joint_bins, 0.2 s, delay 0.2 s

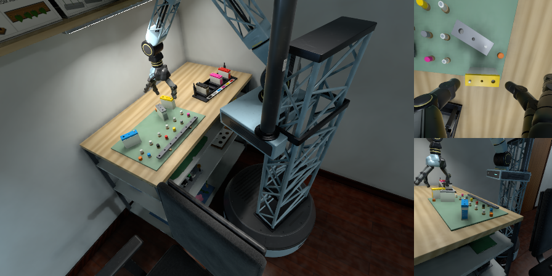R joints -26 35 -1 108 1 38 -1, 636 268 927, 0 0 -100, 91 42 0, 98, tips 0 -62 176, 30 123 158, 0 60 178, -30 125 157. Torso joints 516. Base. Camera -406 684 1606, 60 -38 -70, -61 -79 -9

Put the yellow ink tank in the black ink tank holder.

128 132 128 129 128 123 128 162 128 130 128 128 128 128 128 127 128 128 128 128 128 128 128 128
